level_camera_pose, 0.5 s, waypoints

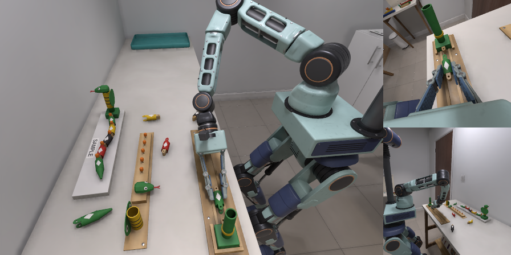R 73 549 362, 13 64 -76, -99 8 -10, 26. Base. Camera 589, -1 63 77, 100 1 0
R518637341513564424401508490026 B500500500

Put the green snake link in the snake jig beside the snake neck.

R519637338507564424401499490024
